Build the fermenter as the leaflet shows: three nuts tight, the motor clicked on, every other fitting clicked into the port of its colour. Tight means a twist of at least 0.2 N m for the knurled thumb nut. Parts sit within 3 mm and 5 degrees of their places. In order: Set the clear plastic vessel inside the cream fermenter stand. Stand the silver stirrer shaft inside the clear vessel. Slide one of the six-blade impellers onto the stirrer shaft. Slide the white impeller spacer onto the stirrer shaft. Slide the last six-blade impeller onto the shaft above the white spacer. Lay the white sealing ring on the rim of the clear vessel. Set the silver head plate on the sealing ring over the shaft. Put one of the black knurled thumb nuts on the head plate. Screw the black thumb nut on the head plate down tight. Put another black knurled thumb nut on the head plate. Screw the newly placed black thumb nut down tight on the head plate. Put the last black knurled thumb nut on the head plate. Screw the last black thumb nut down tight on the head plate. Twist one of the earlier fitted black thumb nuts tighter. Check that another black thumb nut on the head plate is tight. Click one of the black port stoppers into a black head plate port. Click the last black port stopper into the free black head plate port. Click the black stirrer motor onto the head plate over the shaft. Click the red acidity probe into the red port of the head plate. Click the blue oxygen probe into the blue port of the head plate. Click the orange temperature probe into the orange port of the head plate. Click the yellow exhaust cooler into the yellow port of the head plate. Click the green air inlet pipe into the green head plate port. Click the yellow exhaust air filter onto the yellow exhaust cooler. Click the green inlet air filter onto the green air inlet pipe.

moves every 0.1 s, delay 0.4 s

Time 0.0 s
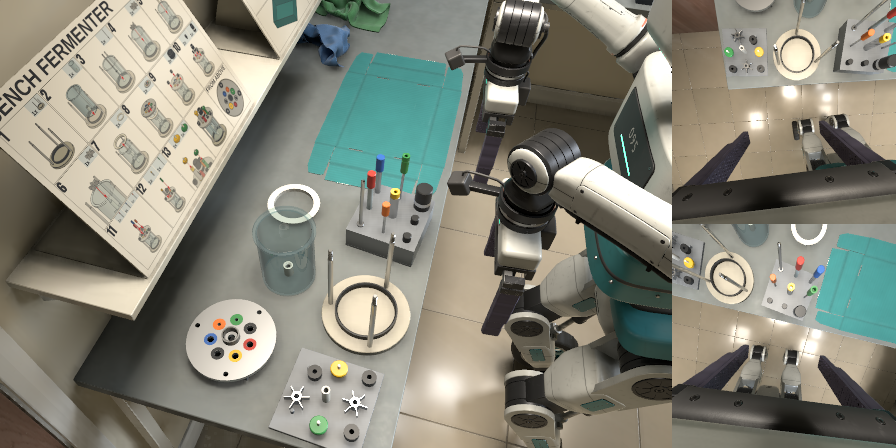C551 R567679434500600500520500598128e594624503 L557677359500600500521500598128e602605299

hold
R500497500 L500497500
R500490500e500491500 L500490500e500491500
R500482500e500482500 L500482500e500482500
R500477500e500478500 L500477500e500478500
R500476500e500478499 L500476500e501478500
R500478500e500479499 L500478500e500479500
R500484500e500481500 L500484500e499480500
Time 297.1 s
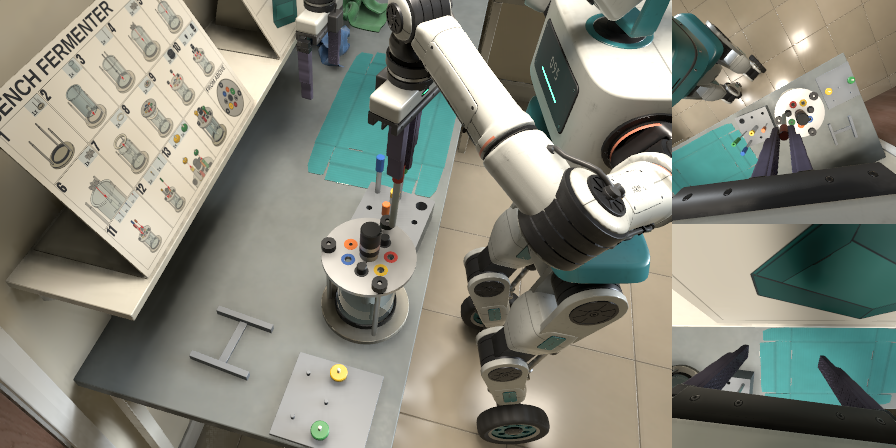C551 R492689506500600500542500591128e555627547 L524657397500600501445501417016e560610334

L500502500500500500500
hold
hold
hold
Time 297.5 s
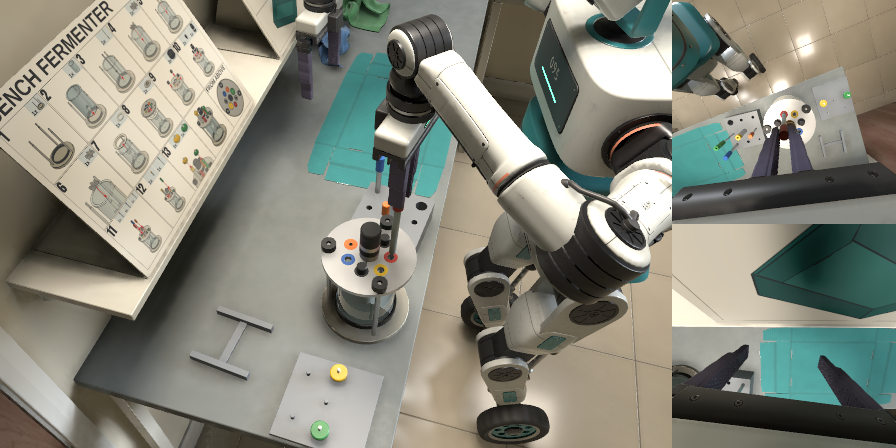C551 R492689506500600500542500591128e555627547 L524662391500600500450500413016e563614330

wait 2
L499503501
L499507502
L499508501
L500507500500500501500
L500506500
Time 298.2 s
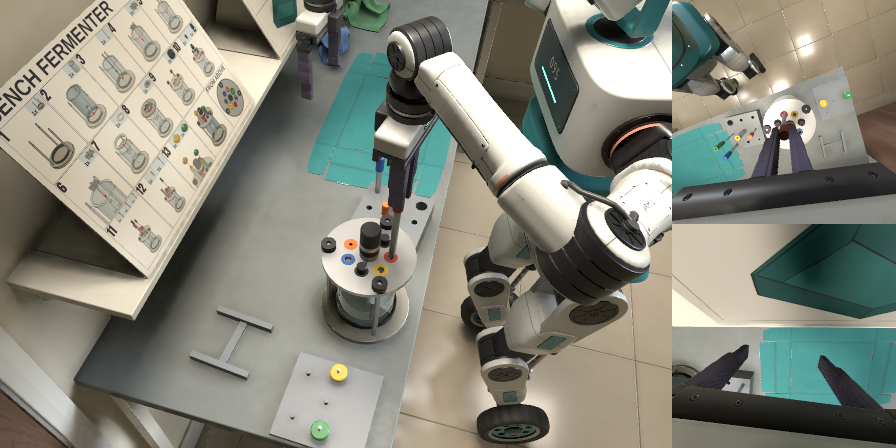C551 R492689506500600500542500591128e555627547 L524662391500600500450500413016e562614330

L500506500
hold
L500501500
hold
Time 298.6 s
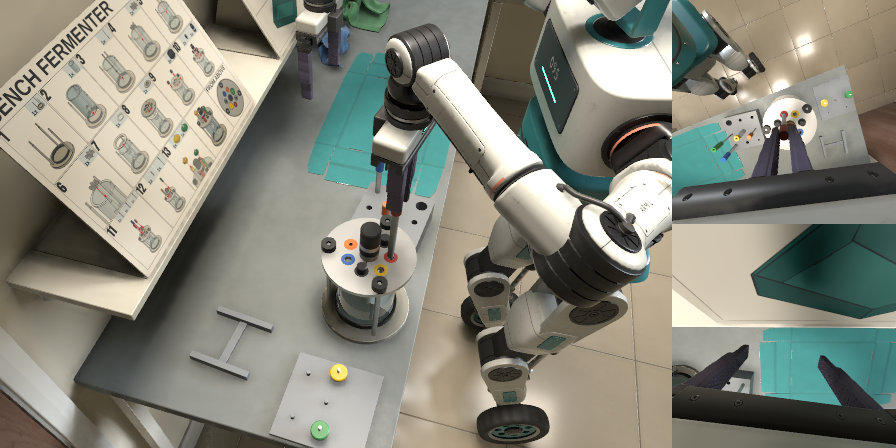C551 R492689506500600500542500591128e555627547 L523665392500600500450500413016e562615329

hold
L500514500
L500529500
L500536500
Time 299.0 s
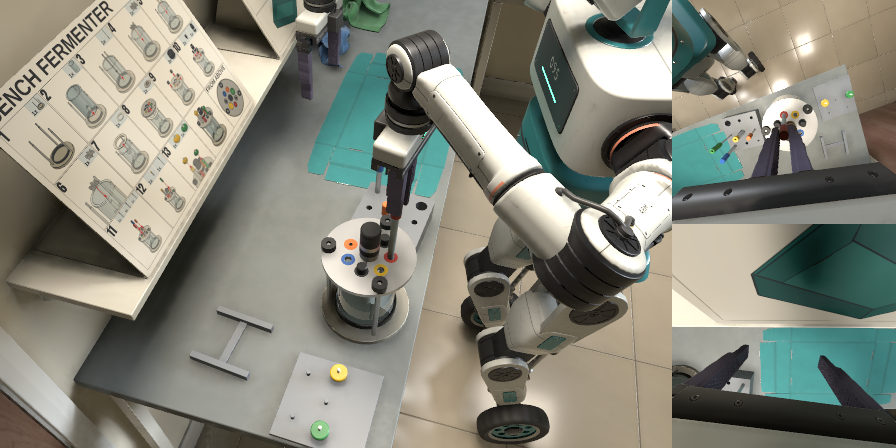C551 R492689506500600500542500591128e555627547 L523666392500600500450500413016e562616329

L500534500
L500534500
L500533500e499509498
L500528500
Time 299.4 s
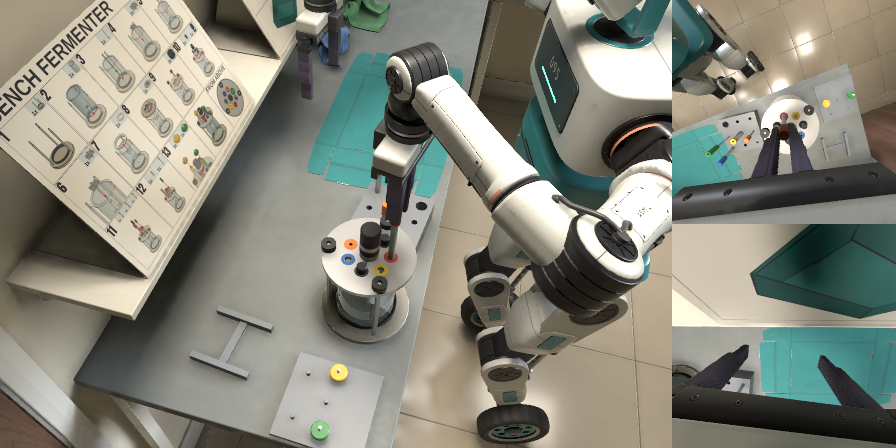C551 R492689506500600500542500591128e555627547 L523675392500600500450500413016e562620328

L500522500
L500515500
L500509500
L500507500
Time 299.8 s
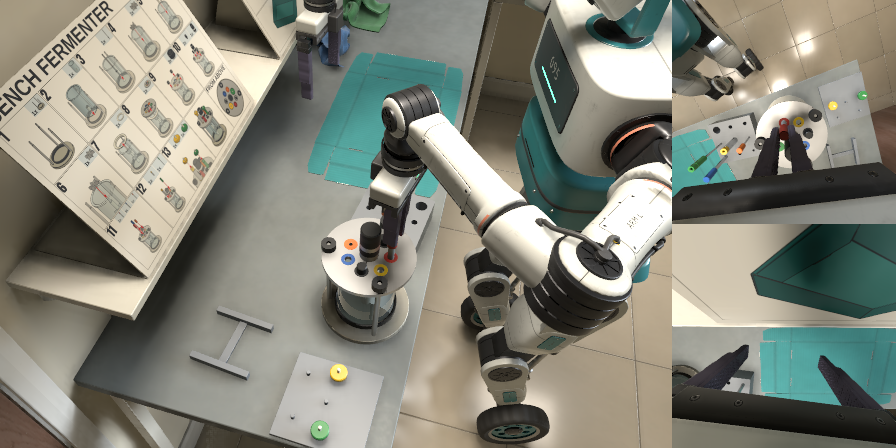C551 R492689506500600500542500591128e555627547 L523689392500600500450500413016e561625327

L500510500
L500513500
L500515500
hold
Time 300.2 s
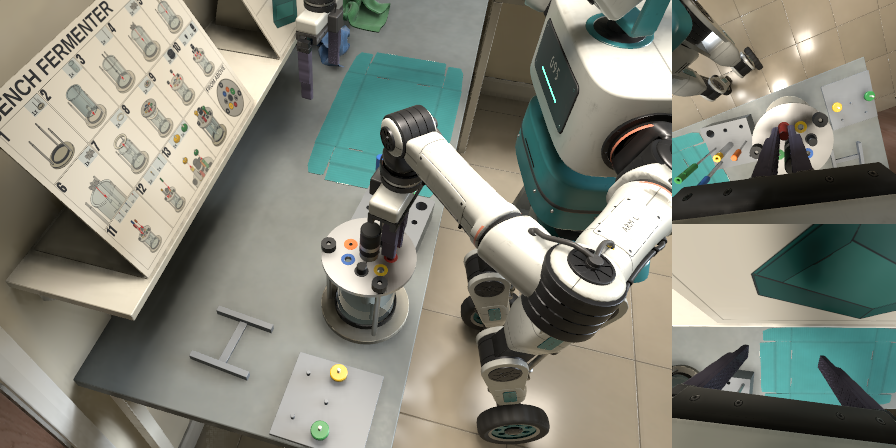C551 R492689506500600500542500591128e555627547 L523695392499600500450500413016e561626326

hold
L499511500
L499506500
L499502501
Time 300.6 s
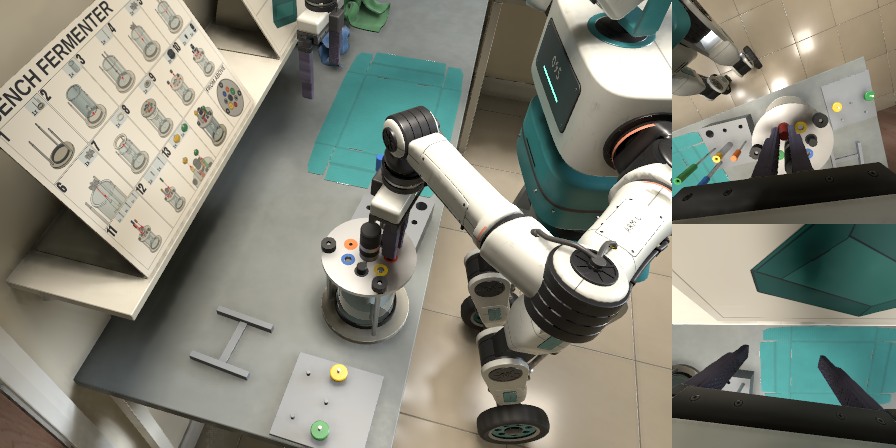C551 R493689506500600500542500591128e555627547 L524695392499600500450499413016e561627326

L499498501
L499497501
hold
hold
L500500500
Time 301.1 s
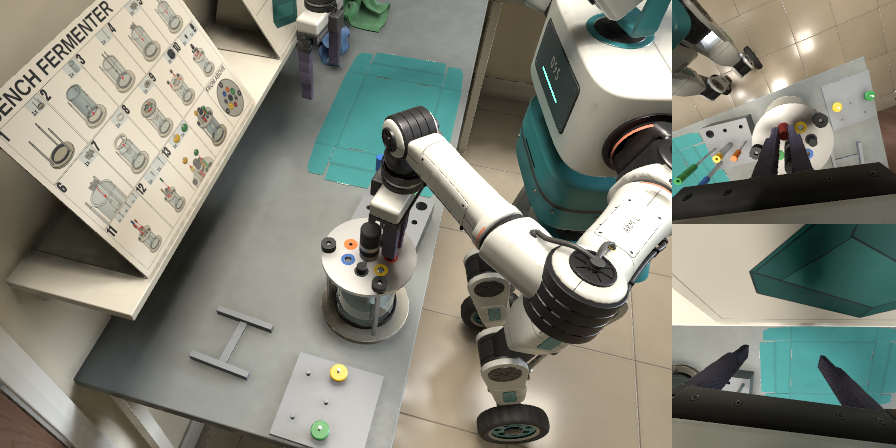C551 R492689506500600500542500591128e555627547 L524695392499600500450500413016e561627326

hold
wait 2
L500500500500500500510
hold
hold
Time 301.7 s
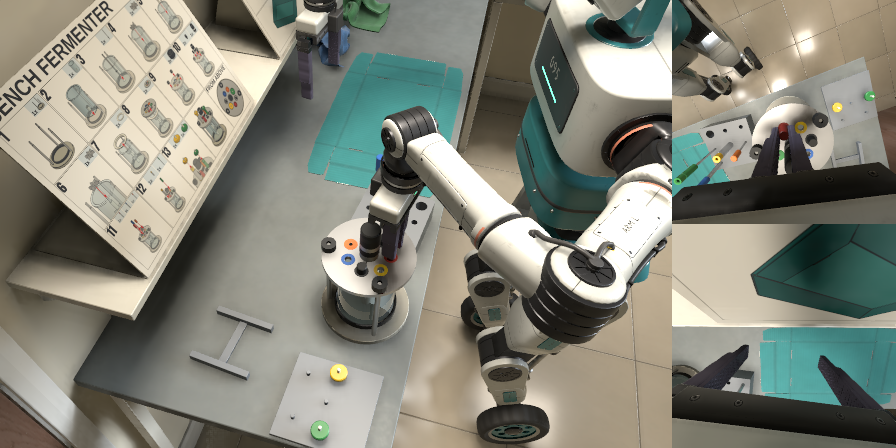C551 R492689506500600500542500591128e555627547 L524695392499600500450500413016e561627326

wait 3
L500497500
L500490501
L500480501
L500468501
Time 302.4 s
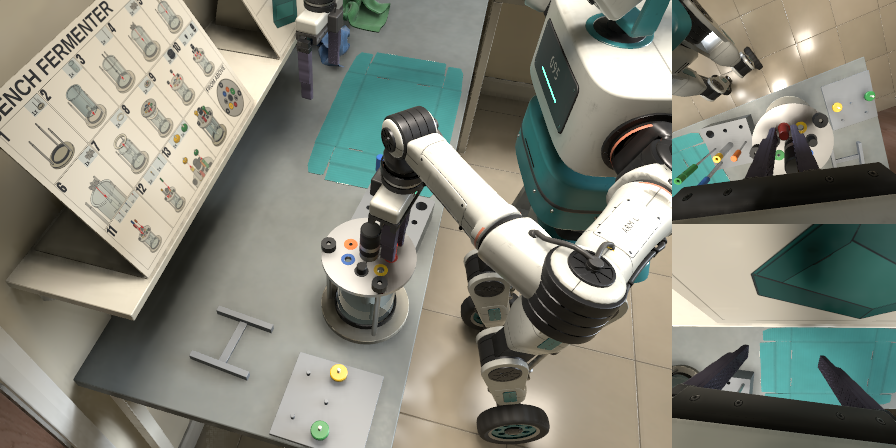C551 R492689506500600500542500591128e555627547 L524695392499600500450500413026e561627326

L500463505
L500467513
L500478523500500500504
L499494535
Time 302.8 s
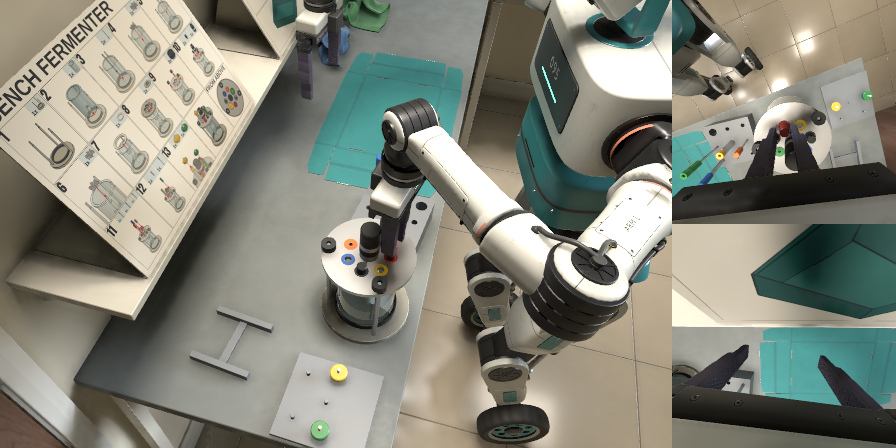C551 R492689506500600500542500591128e555627547 L524688392499600500450500413026e561624327

L499508543500502500500e478492532
L500517546500506500500
L499521547500507500500
L499523547
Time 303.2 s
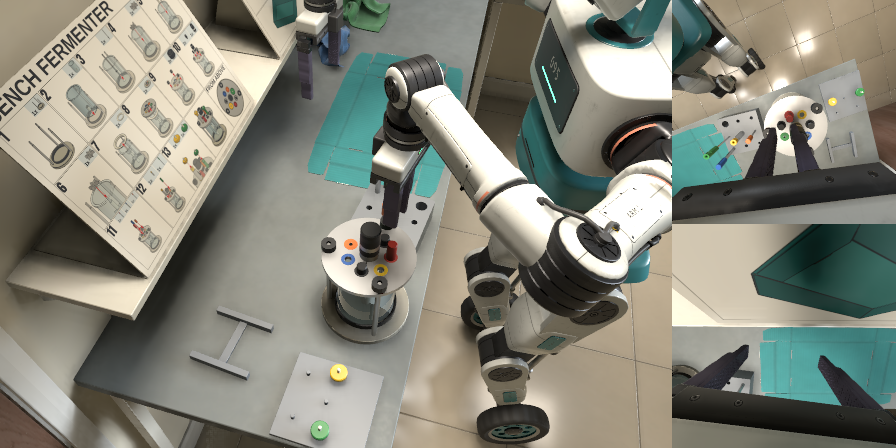C551 R492689506500600500542500591128e555627547 L524676399499600500450500413026e556618334

L499522547
L500520547
L500518548
L499517548
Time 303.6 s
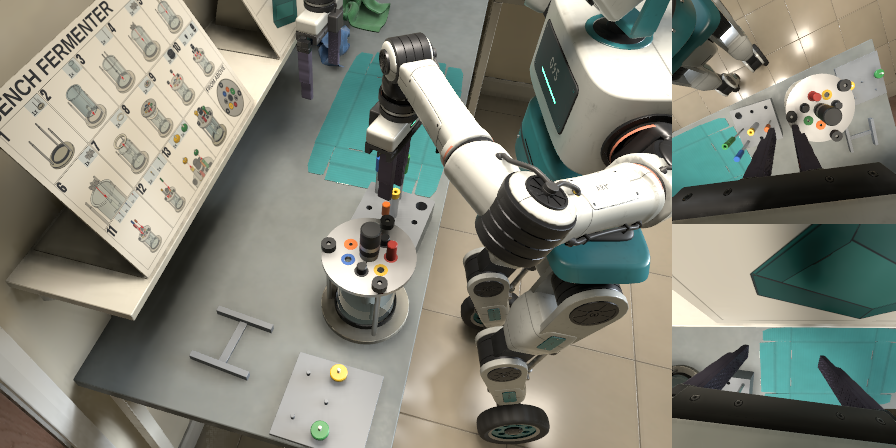C551 R492689506500600500542500591128e555628547 L523684420500600499444499417030e546618351

L499515546
L500513540
L500510531
L499508520
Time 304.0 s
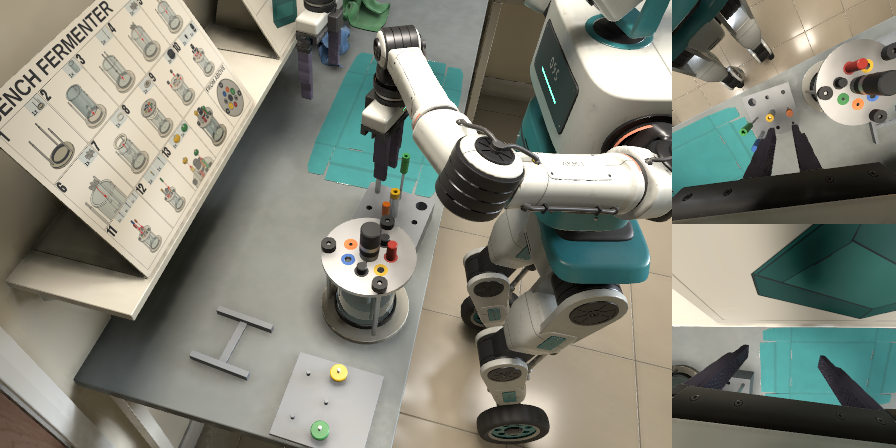C551 R492689506500600500542500591128e555628547 L523692441500600499444499417030e539622371

L499506511
hold
hold
hold
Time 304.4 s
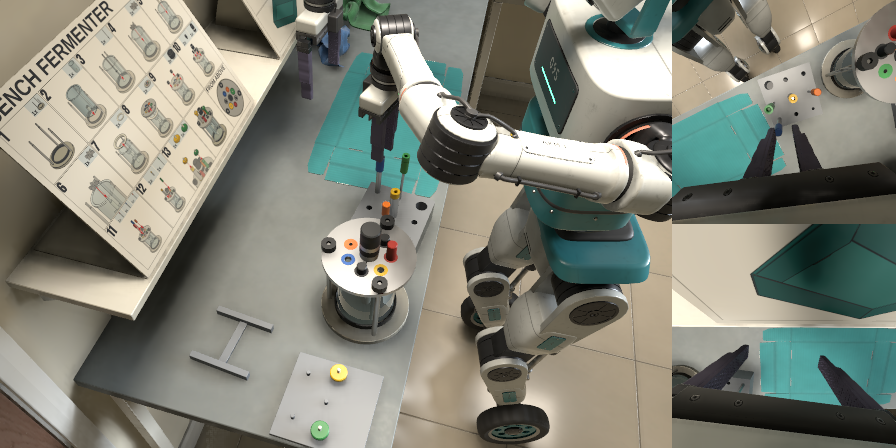C551 R492689506500600500542500591128e555628547 L523698457500600499444499417030e538625384

hold
hold
hold
hold
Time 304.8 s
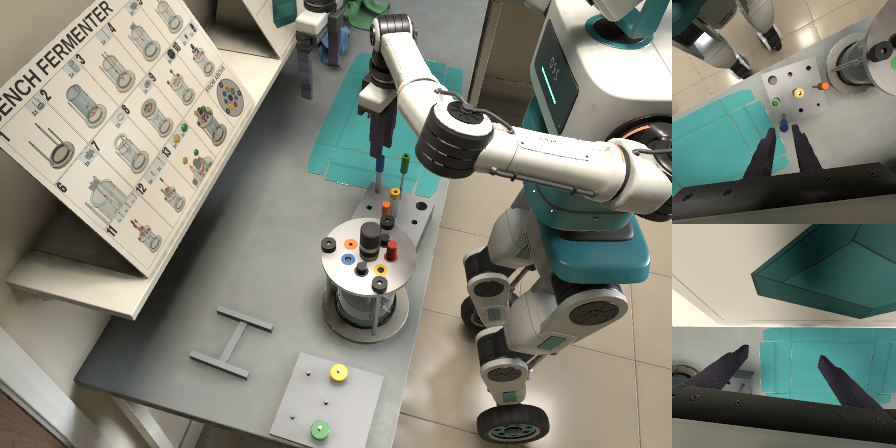C551 R492689506500600500542500591128e555628547 L523699458500600500444500417030e538625385

L500507500
L501513500500500499500
L501515500
L500513500e499504501
L500510500e500500500
L500507500e500501500
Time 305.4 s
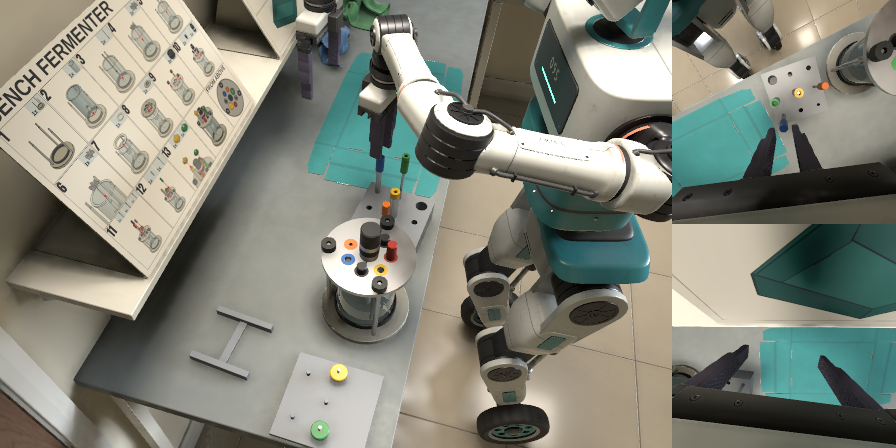C551 R492689506500600500542500591128e555628547 L523701458500600500444500417030e537627385

hold
hold
L500500500500500500477
hold
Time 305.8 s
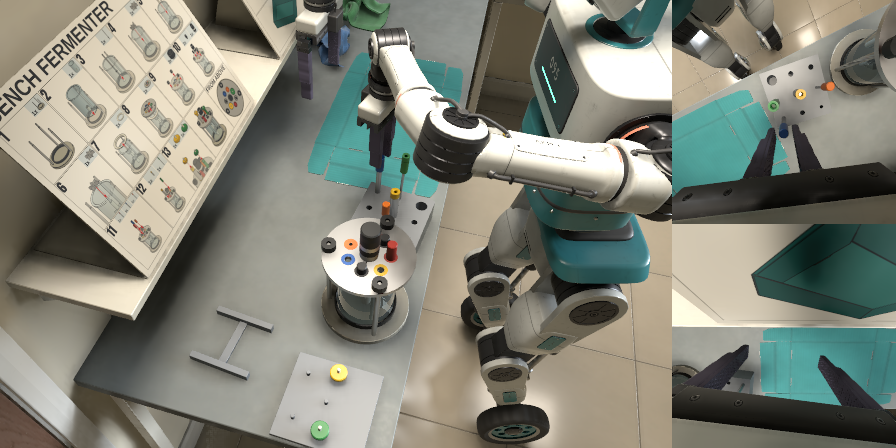C551 R492689506500600500542500591128e555628547 L523706458500600500444500417030e537628385

hold
hold
hold
hold
